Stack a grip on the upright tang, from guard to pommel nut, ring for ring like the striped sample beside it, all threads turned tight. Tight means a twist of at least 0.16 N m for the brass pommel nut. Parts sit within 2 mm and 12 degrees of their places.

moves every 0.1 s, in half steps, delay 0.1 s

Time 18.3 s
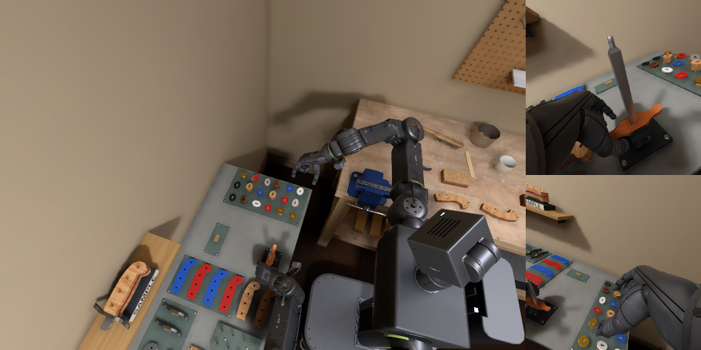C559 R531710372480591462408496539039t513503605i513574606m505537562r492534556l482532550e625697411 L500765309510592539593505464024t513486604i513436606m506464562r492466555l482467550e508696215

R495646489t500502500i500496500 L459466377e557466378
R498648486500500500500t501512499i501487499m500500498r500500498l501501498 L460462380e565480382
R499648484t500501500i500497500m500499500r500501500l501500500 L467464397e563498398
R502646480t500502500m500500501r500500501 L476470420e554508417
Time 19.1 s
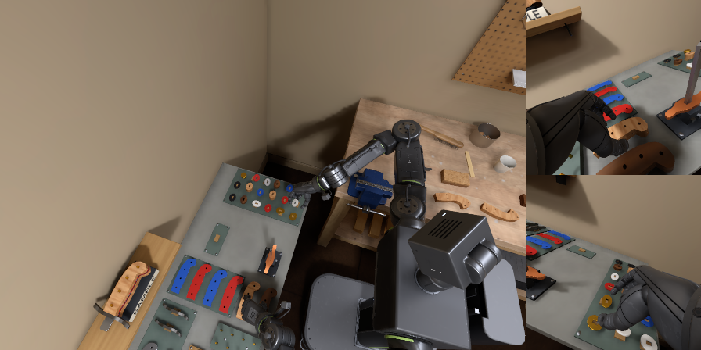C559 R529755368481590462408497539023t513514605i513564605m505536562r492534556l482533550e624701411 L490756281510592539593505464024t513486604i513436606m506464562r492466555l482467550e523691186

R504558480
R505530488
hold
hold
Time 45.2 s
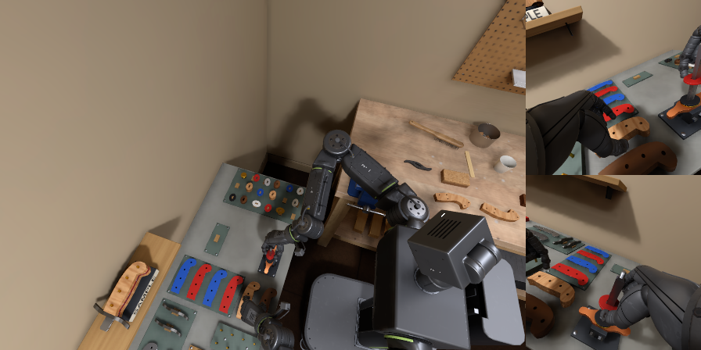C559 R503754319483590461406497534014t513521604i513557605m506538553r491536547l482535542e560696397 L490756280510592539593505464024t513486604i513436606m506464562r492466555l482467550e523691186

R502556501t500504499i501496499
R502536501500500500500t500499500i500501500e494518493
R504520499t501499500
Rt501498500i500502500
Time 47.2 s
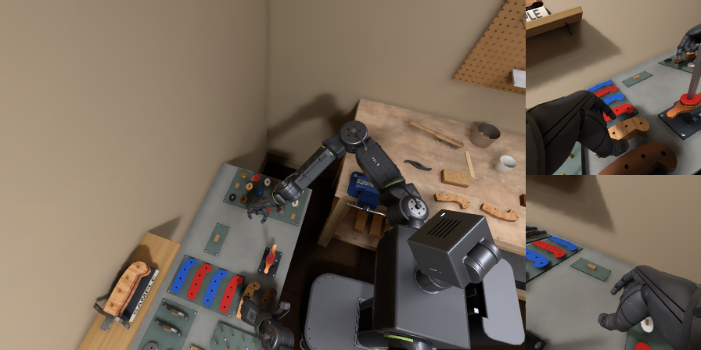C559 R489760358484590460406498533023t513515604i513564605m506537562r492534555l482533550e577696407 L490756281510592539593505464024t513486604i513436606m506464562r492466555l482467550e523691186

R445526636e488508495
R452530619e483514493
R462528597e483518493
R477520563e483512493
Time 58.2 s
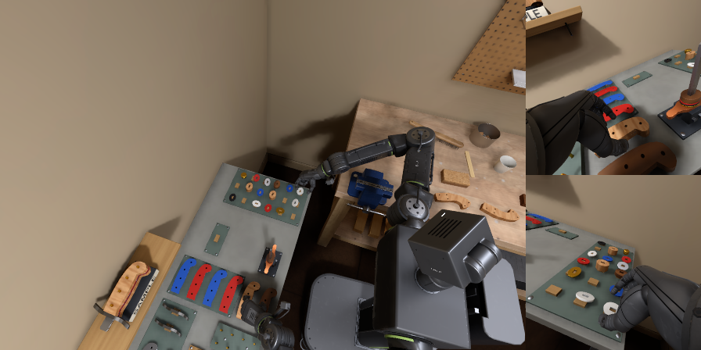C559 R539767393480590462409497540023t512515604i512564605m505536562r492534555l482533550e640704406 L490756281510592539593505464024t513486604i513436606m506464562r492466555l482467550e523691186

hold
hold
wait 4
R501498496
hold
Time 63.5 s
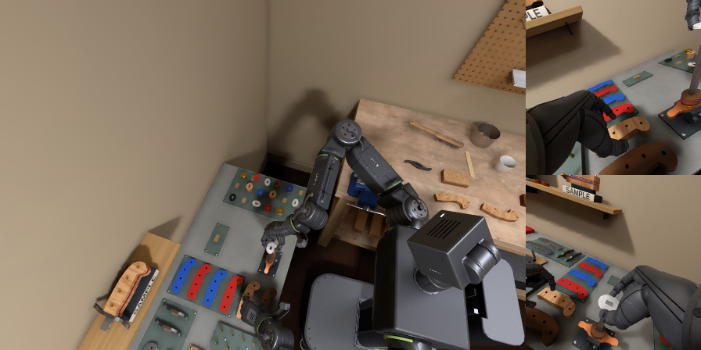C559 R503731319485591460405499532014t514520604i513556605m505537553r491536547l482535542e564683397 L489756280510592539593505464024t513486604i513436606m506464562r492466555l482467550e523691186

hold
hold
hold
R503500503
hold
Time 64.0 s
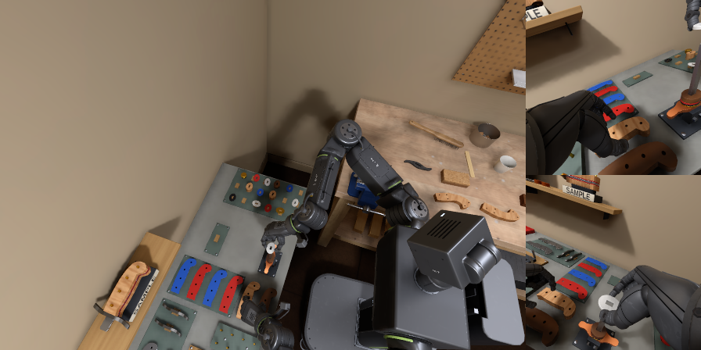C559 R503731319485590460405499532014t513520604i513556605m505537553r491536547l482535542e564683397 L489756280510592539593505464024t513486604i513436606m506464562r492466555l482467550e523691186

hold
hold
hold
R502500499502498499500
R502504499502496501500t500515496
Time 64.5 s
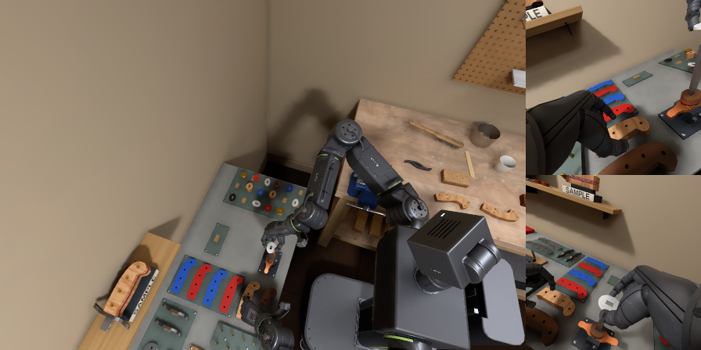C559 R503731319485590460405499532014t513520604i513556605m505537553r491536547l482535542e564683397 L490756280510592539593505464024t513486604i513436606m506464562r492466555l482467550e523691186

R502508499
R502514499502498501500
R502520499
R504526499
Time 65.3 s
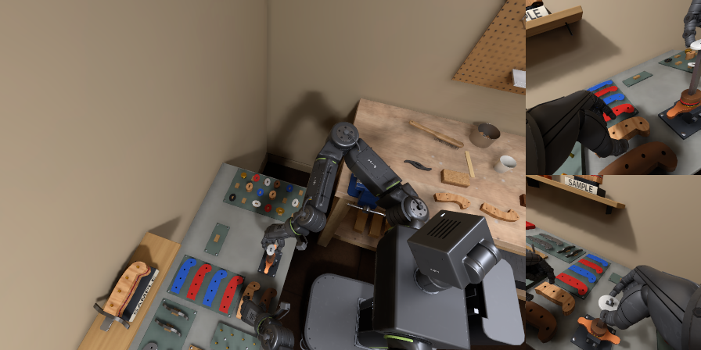C559 R503738319485591461405498531014t512520604i513557605m505537553r491536547l482535542e563686397 L490756280510592539593505464024t513486604i513436606m506464562r492466555l482467550e523691186

R502594501e484554494
R502596501e487556498
R502582501e489548497
R502564501t500511497i501489497
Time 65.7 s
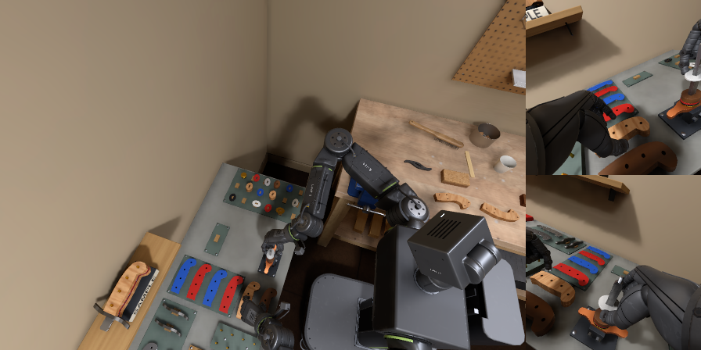C559 R503751319485591461405498531014t513520604i513556605m505537553r491536547l482535542e561694397 L490756280510592539593505464024t513486604i513436606m506464562r492466555l482467550e523691186

R502544501t500504499i501496499
R502530501t500499500i500501500
R502518501t500499500i500501500
Rt500499500i500502500
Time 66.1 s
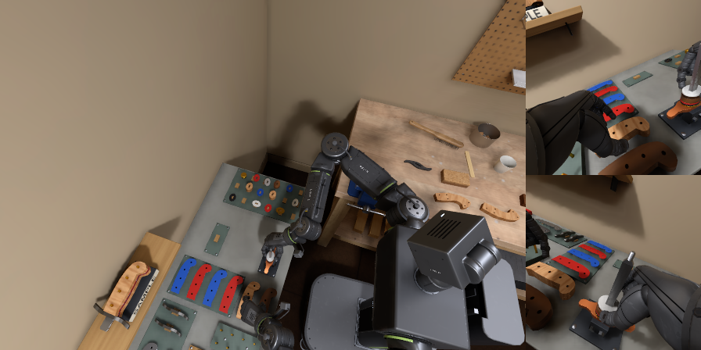C559 R503759319485591461405498531016t513519604i513558605m505537553r491536547l482535542e560699396 L489756280510592539593505464024t513486604i513436606m506464562r492466555l482467550e523691186

Rt500498500i500502500
Rt500495500i500505500m500500501r500499501l500499501
R502498499t500496500i500505500m500499505l501498502
Rt500498500m500498506r500498505l500499503
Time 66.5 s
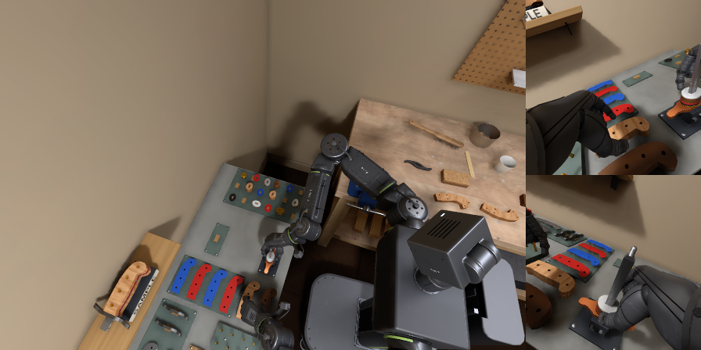C559 R503760319485591461405498531021t513516604i512561605m505537553r491536547l482535543e560700396 L490756280510592539593505464024t513486604i513436606m506464562r492466555l482467550e523691186

Rm500499506r500499504l500499503
Rm500500505r500498504l500499505
R506498513r500500504
R515496537m500501502r500500504
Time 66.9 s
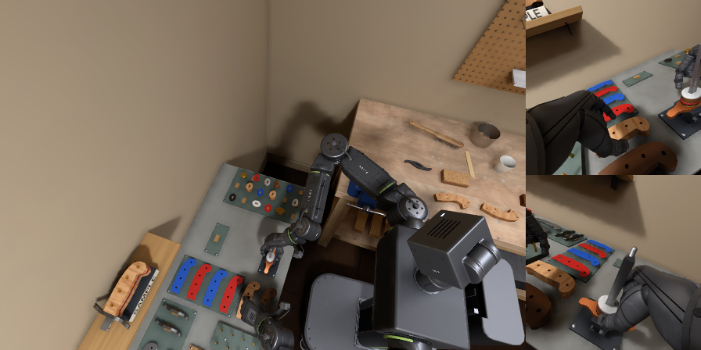C559 R503760319485591461405498531023t513514604i513564605m505536561r492534552l482533547e560700396 L489756280510592539593505464024t513486604i513436606m506464562r492466555l482467550e523691186

R526496572
R537498604l501500501e604492563
R544504627t500498500i500502500e631492569
R550508639498502501500e651496565
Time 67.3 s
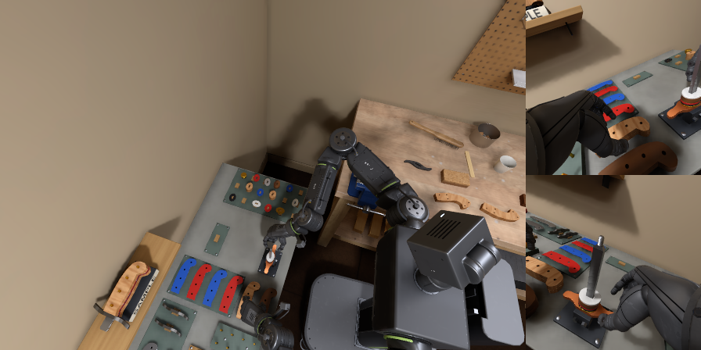C559 R506759330485591462405498531023t513514604i513564605m505537562r492534555l482532550e568700402 L489756280510592539593505464024t513486604i513436606m506464562r492466555l482467550e523691186

R549510644e655504552
R550512646e658510538
R549514644e652512527
R550516646501502502500e646516515
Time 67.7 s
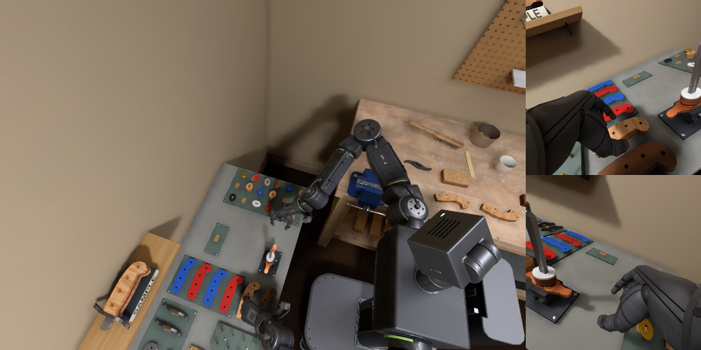C559 R513761352485591461405498531026t513513604i513566605m505537562r492534555l482532550e591700411 L490756281510592539593505464024t513486604i513436606m506464562r492466555l482467550e523691186

R550518646
R550518646
R549518644
R549518644501502502500
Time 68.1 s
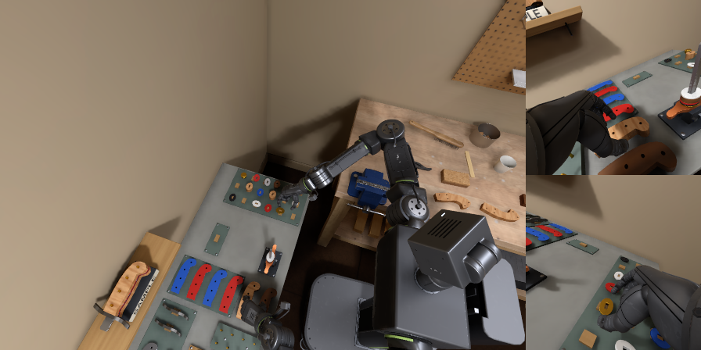C559 R520764374484591461405497532026t513513604i513566605m505537562r492534555l482532550e613702413 L490756281510592539593505464024t513486604i513436606m506464562r492466555l482467550e523691186

R544518633
R539518616
R530512585
R517506549
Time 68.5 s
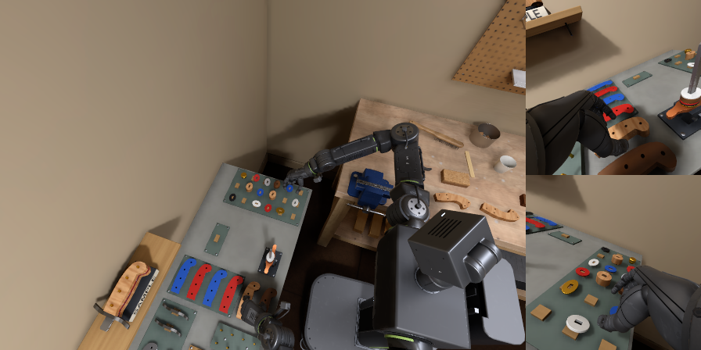C559 R527767394483590461406497533026t513513604i513566605m505537562r492534555l482532550e626704411 L490756281510592539593505464024t513486604i513436606m506464562r492466555l482467550e523691186

R509502522
hold
hold
hold
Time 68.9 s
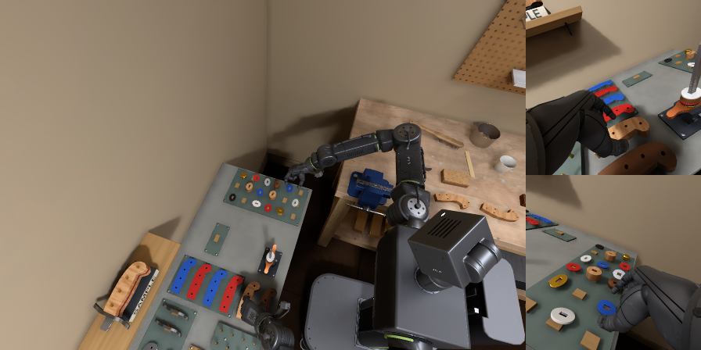C559 R528768399483590461406496533026t513513604i513566605m505537562r492534555l482532550e628704410 L490756281510592539593505464024t513486604i513436606m506464562r492466555l482467550e523691186

hold
R496512499
R487524500500502500500
R485536500
R487540500
R494534500
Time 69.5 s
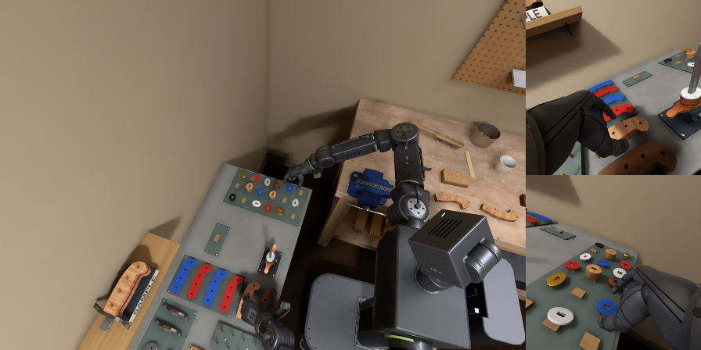C559 R527770399483590461406497533026t513513604i513566605m505537562r492534555l482532550e626704411 L490756281510592539593505464024t513486604i513436606m506464562r492466555l482467550e523691186

R499524498t500503500i500497500
R501514498t500505500i500495500
Rt500505500
Rt500505500i500495500
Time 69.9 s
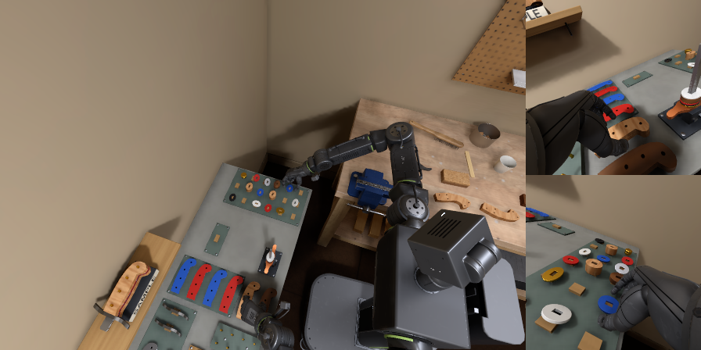C559 R526775399483590461406497534023t513515604i513564605m505537562r492534555l482532550e623704412 L490756281510592539593505464024t513486604i513436606m506464562r492466555l482467550e523691186

Rt500504500i500495500
Rt500504500i500495500
Rt500504500i500495500
R501498498t500502499i500497499
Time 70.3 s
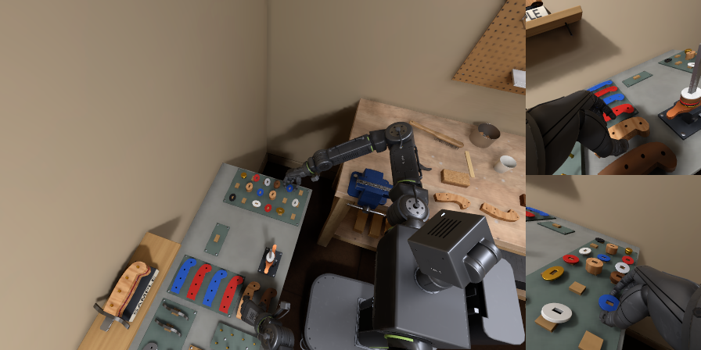C559 R526776399483590461406497534015t513519605i513559606m505537562r492534555l482532550e622704412 L490756281510592539593505464024t513486604i513436606m506464562r492466555l482467550e523691186

Rt500508498i501492498m500500499r500500499l500501499
Rt501513496i502487496m500500497r500500497l500500498
Rt501515496i502486496
Ri502486496m500500497l501500498
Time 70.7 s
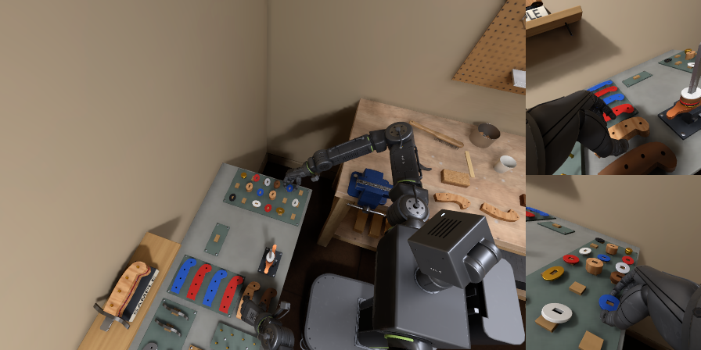C559 R526776399483590461406497534013t513521604i513557605m505537560r492534554l482533548e622704412 L490756281510592539593505464024t513486604i513436606m506464562r492466555l482467550e523691186

Rt501514497m500500497r500500498l501501498
R501496498r500500498
R501496496m500500497r500500498l500500498
hold
Rm500500498r500500498l500500498
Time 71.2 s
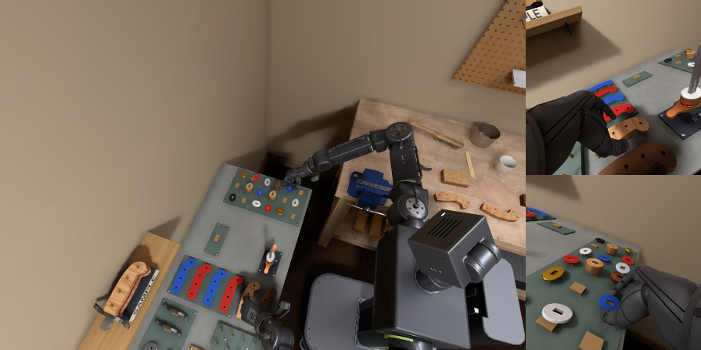C559 R526775399483590461406497534013t513521604i513557605m505537556r492534551l482533546e622704412 L490756281510592539593505464024t513486604i513436606m506464562r492466555l482467550e523691186

Rm500500498r500500498
hold
hold
R497478482m500501499r500501499l500501499
R491456463
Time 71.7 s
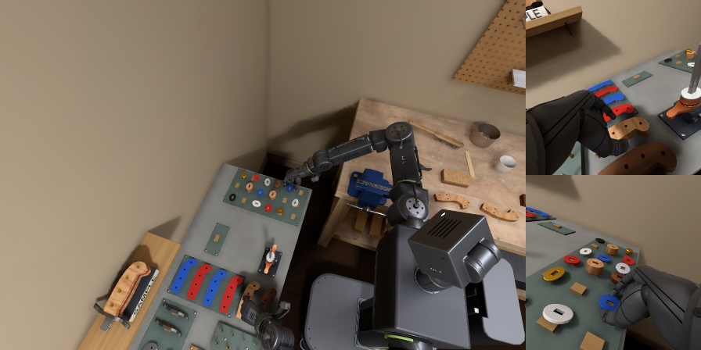C559 R525775399483590461406497534013t513521604i513557605m505537554r492534549l482533544e622704412 L490756281510592539593505464024t513486604i513436606m506464562r492466555l482467550e523691186

R482430434
R477416409
R471408390499500498500t502514496r500501499l500501499
R468408380
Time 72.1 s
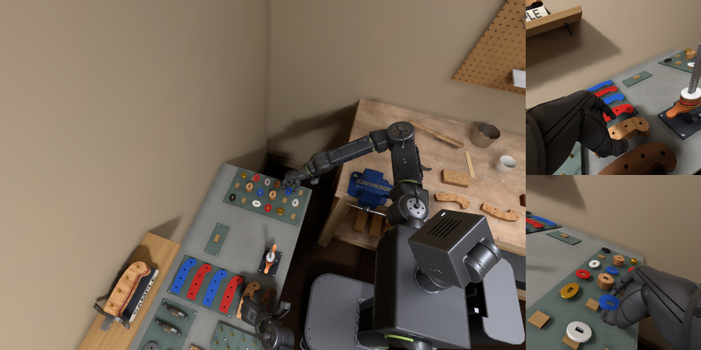C559 R523766389483590461406497534014t513521604i513557605m505538553r492535548l482534543e623704412 L490756281510592539593505464024t513486604i513436606m506464562r492466555l482467550e523691186

R467410374
R466412372
R465416370e406466505 Le500498500
R465418369500502500500
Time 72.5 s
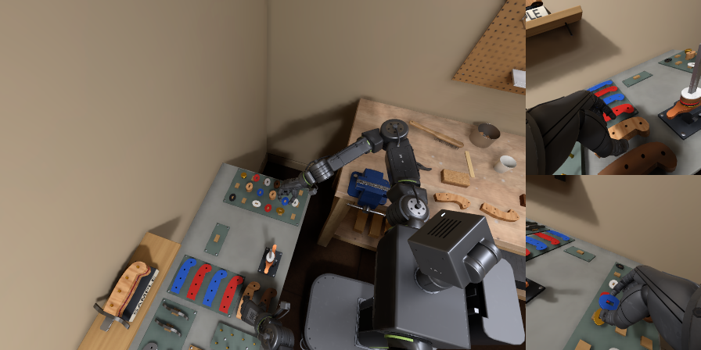C559 R518752370484591461406498534014t513521604i513557605m505538553r492535547l482535542e615702413 L490756281510592539593505464024t513486604i513436606m506464562r492466555l482467550e523691186

R464422367
R464424367499502498500
R466428364
R465430362e360438456
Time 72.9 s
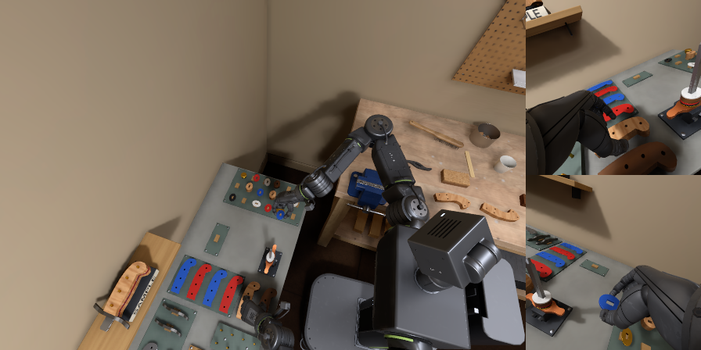C559 R512740350484591461406498535014t513521604i513557605m505538553r492535547l482535542e598695412 L490756281510592539593505464024t513486604i513436606m506464562r492466555l482467550e523691186

R464438360e357436441
R464448360e360440429
R469468376498500499500e378456428
R475488397e401474436
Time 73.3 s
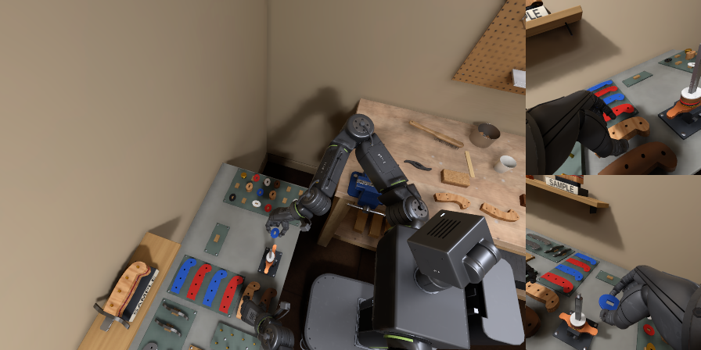C559 R506731329484591461406499535014t513521604i513557605m505538553r492535547l482535542e576685405 L490756281510592539593505464024t513486604i513436606m506464562r492466555l482467550e523691186

R484500434
R493502464
hold
hold
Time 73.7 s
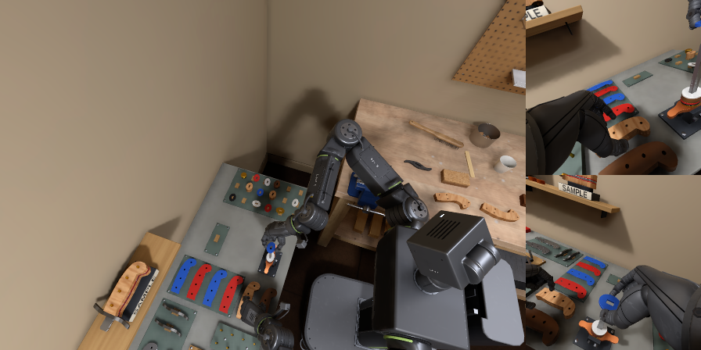C559 R503731318485591460406500535014t513521604i513557605m505538553r492535547l482535542e564682396 L489756280510592539593505464024t513486604i513436606m506464562r492466555l482467550e523691186

hold
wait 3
R502500501
R503500503
hold
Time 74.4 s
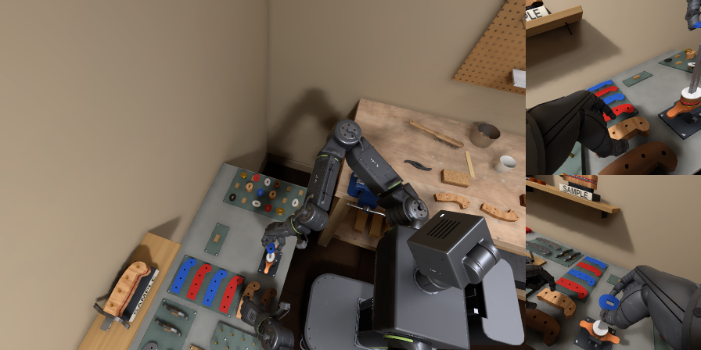C559 R503731318485590460406500535014t513521604i513557605m505538553r492535547l482535542e564682396 L490756280510592539593505464024t513486604i513436606m506464562r492466555l482467550e523691186

hold
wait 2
R502502501501498502500
R502504501501496502500
R504510501
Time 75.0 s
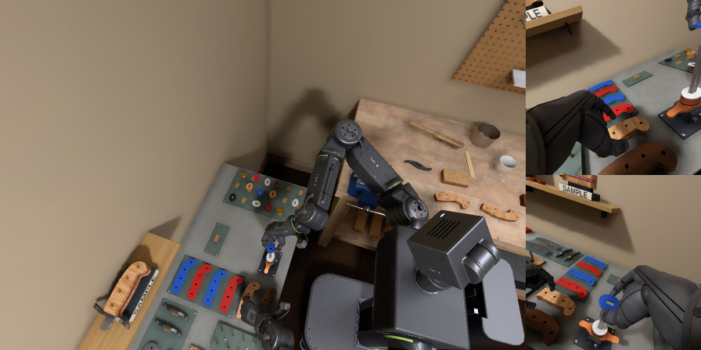C559 R503731319485590460406500535014t513521604i513557605m505538553r492535547l482535542e564682396 L490756280510592539593505464024t513486604i513436606m506464562r492466555l482467550e523691186

R504514501
R502520501
R502526499t500513496r499501499
R502532499
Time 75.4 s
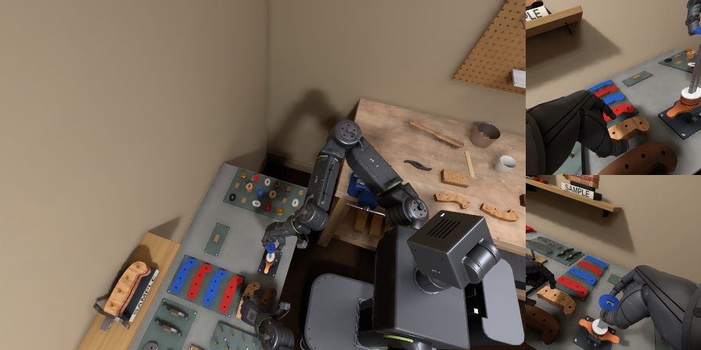C559 R503733319485590460406499533014t513521604i513557605m505538553r492535547l482535542e564684397 L490756280510592539593505464024t513486604i513436606m506464562r492466555l482467550e523691186

R502542499
R504558499
R504578501e487542500
R504590501e484548496
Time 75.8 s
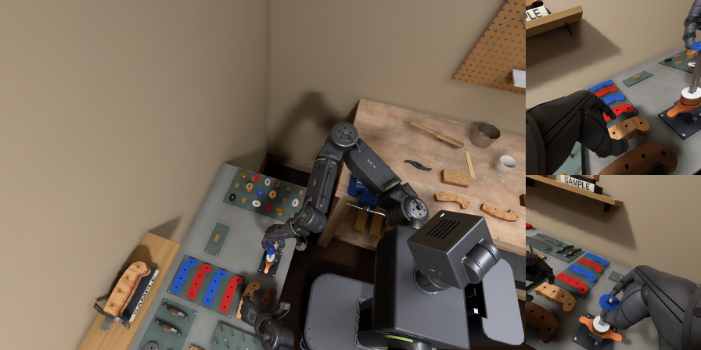C559 R503739319485590460406499533014t513521604i513557605m505538553r491536547l482535542e563687397 L489756280510592539593505464024t513486604i513436606m506464562r492466555l482467550e523691186

R504592499
R504578499
R504562499t501510498i501489497
R504542501t500503499i500496499
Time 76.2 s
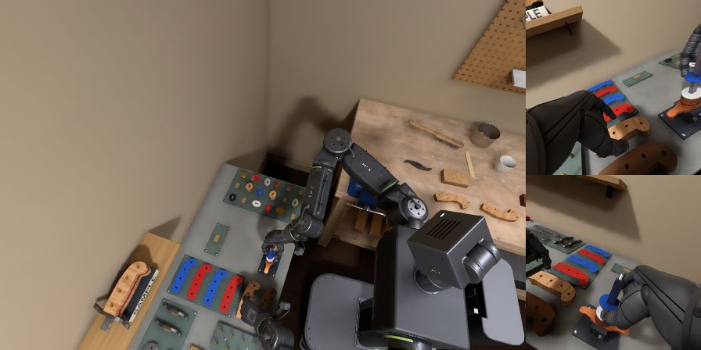C559 R503752319485590460406499533013t513521604i513557605m505538553r491536547l482535542e560695396 L489756280510592539593505464024t513486604i513436606m506464562r492466555l482467550e523691186

R504528501t500499500i500501500
R502516501t500498500
R502508499t500498500i501501500
Rt500497500i501501500
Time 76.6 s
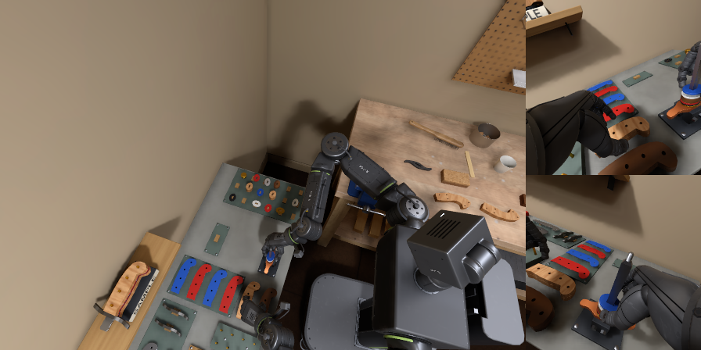C559 R503758319485590460406499533016t513520604i513560605m505538553r491536547l482535542e560699396 L490756280510592539593505464024t513486604i513436606m506464562r492466555l482467550e523691186

Rt500497500i500503500
hold
Rt500498500m500500501r500499501l500499501
R504498505t500498500i500501500m500499505l501498502
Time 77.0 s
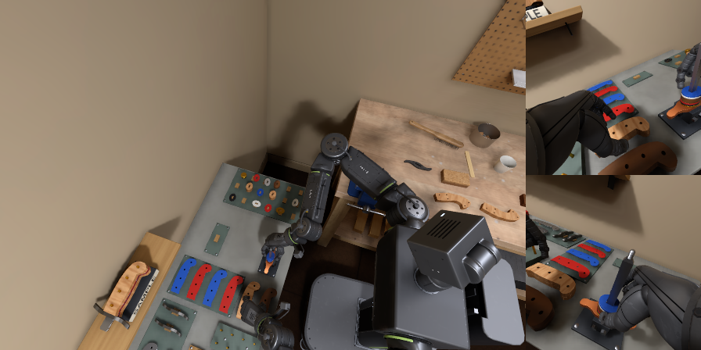C559 R503759319485590460406499533020t513517604i513562605m505538553r491536547l482535542e560699396 L490756280510592539593505464024t513486604i513436606m506464562r492466555l482467550e523691186

R512496526t500498501i500501500m500498506r500498505l500499503
R522496554502500501500m500499506r500499504l501498504e551490537
R537500587509500503500m500500505r500501504l500499505e578490550
R549506615519502507500t500503500i500498500r500500505l501499505e601492559
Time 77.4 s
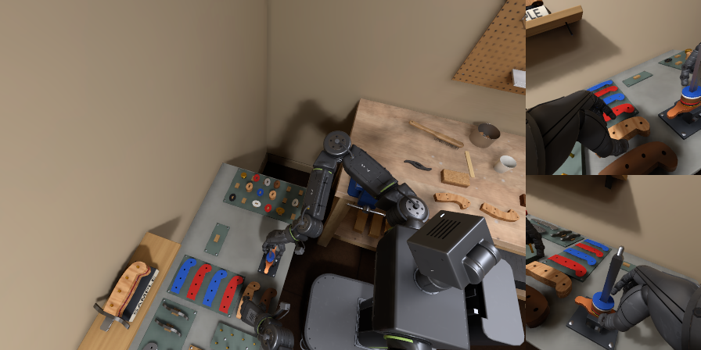C559 R505758323485591461406499533022t512515605i513563605m505536559r491534551l482533546e563699398 L489756280510592539593505464024t513486604i513436606m506464562r492466555l482467550e523691186

R558512631524502510500t500506500i500495500r500499504
R562516638528504508500m500500501
R562518638528504510500t500505500i500496500
R560520639530504510500t500504500i500496500
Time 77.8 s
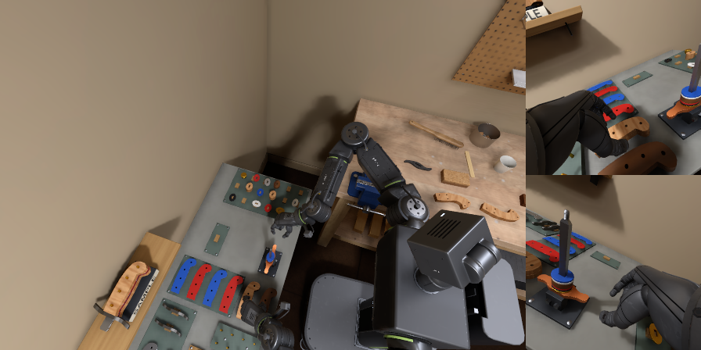C559 R513760343480594472406490534015t513520605i513559605m505536562r491534555l482532550e580699408 L490756281510592539593505464024t513486604i513436606m506464562r492466555l482467550e523691186

R560524639530504510500t500504500i500496500
R560526639530504510500t500505500i500496500
R562528638528504510500i500495500
R562528636528504508500t500505500i500495500
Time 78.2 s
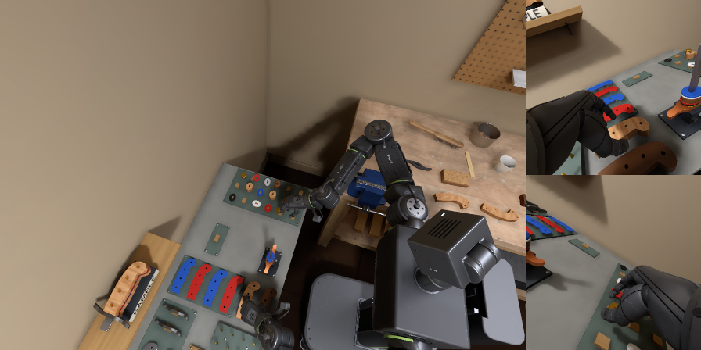C559 R521764365474596486408480533008t513525605i513555605m505536562r491534555l482533550e603702413 L490756281510592539593505464024t513486604i513436606m506464562r492466555l482467550e523691186

R555526619523504508500t500505500i500495500
R544522598518504505500t500505500i500495500
R529514562t500507498i501493498l500500499
R517508535t500502500i500498500l500501500
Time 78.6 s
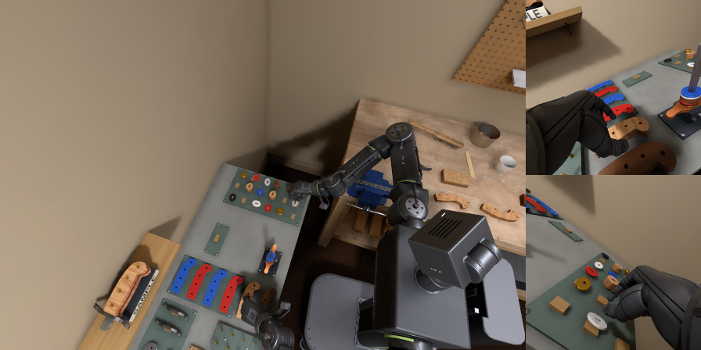C559 R529768383470595498409472532000t513530605i513549605m505536562r491534555l482533550e623704412 L490756281510592539593505464024t513486604i513436606m506464562r492466555l482467550e523691186

Rt500507498i501493498l500500499
Rt501513495i502488495m500500497r500500498l500500498
Rt500498501i500501501m499500500r501500500l501500500
Rt500496501m500500501r500500501l500500501
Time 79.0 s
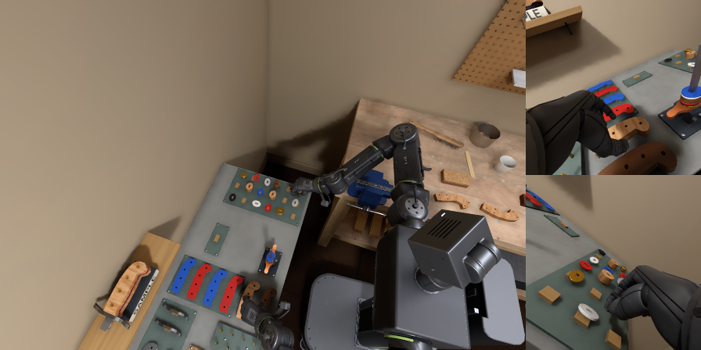C559 R530769387470595500410472532000t513535603i514544604m505536561r491534554l482533549e627705411 L490756281510592539593505464024t513486604i513436606m506464562r492466555l482467550e523691186

Rr500500501
hold
R501498496
hold
R501498496
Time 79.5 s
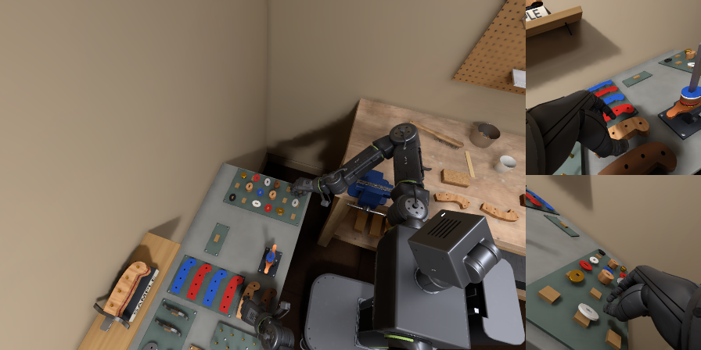C559 R530769386470595500410472532000t513531604i514547606m505536563r492534556l482533550e627705411 L490756281510592539593505464024t513486604i513436606m506464562r492466555l482467550e523691186

hold
hold
hold
R497504489
R491512478
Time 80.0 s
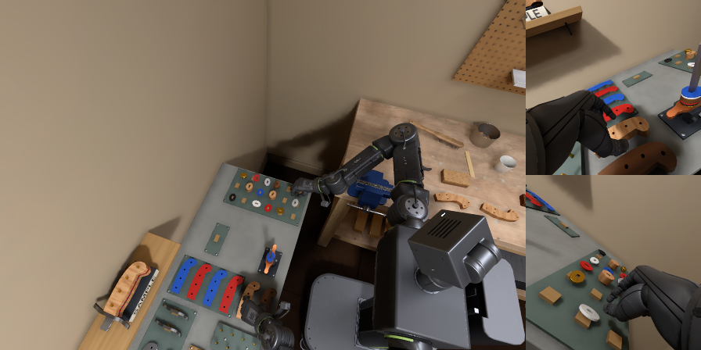C559 R530769386470595500410472532000t513531604i514547606m505536563r492534555l482533550e626705411 L490756281510592539593505464024t513486604i513436606m506464562r492466555l482467550e523691186

R490522474
R493528477
R496522487
R500512492501500502500
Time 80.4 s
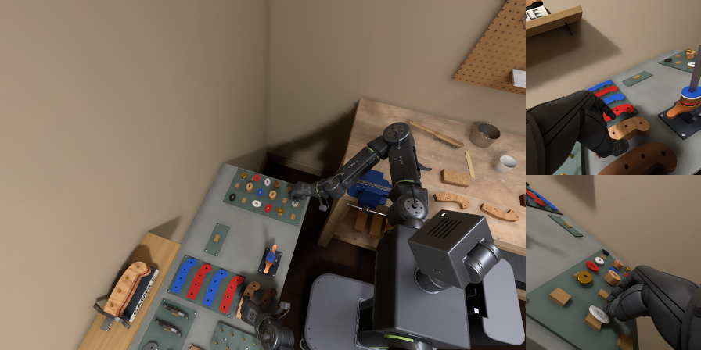C559 R528772383470595500410472532000t513531604i514547606m505536563r492534555l482533550e622705412 L489756281510592539593505464024t513486604i513436606m506464562r492466555l482467550e523691186

hold
hold
hold
hold
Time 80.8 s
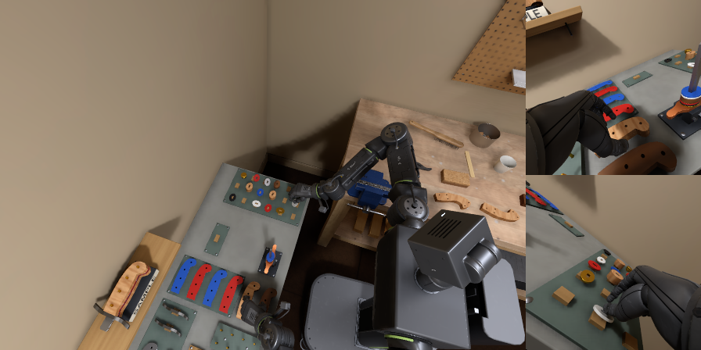C559 R528773382469595500410471532000t513531604i514547606m505536563r492534555l482533550e620705412 L490756281510592539593505464024t513486604i513436606m506464562r492466555l482467550e523691186

R502500499
hold
R502502499
R503502497
R507502494
R508500493
R510500493
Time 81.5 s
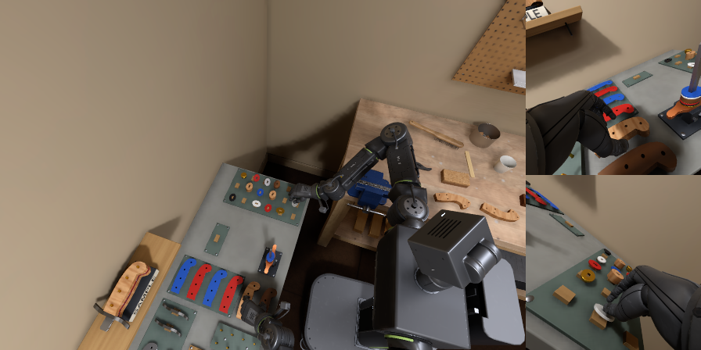C559 R528773382469595500410471532000t513532604i514547606m505536563r492534555l482533550e620705412 L490756281510592539593505464024t513486604i513436606m506464562r492466555l482467550e523691186

R510498493
R511498495t500498501
hold
hold
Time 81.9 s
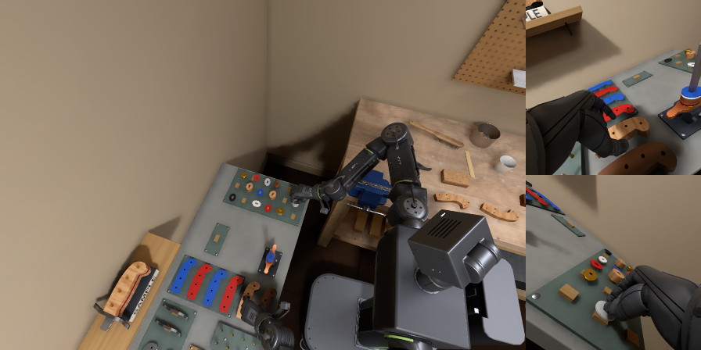C559 R530773381469595500410471532000t513533604i514547606m505536563r492534555l482533550e621705412 L490756281510592539593505464024t513486604i513436606m506464562r492466555l482467550e523691186

R503500497t500498501
Rt500497501
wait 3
R502494499
R502490499t500496501
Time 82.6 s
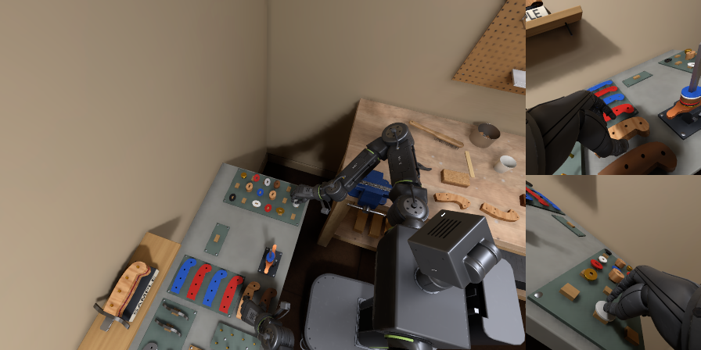C559 R530773381469595500410471532000t513533605i514547606m505536563r492534555l482533550e621705412 L490756281510592539593505464024t513486604i513436606m506464562r492466555l482467550e523691186

R502482499t500496500
R501478498t500497500i500502500
R502478499493498496500t500494499i499507499
R502480501484496494500t500490500i499513500
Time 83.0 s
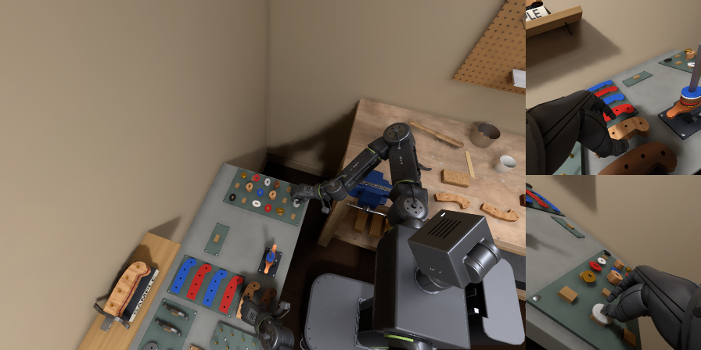C559 R530771381469595500410471532001t513528605i514548606m505536563r492534555l482533550e622705412 L490756281510592539593505464024t513486604i513436606m506464562r492466555l482467550e523691186

R505484503477492492500t500487500i499515500
R508486500472492492500t500490500
R513488500469490488500
R516490497467490487500
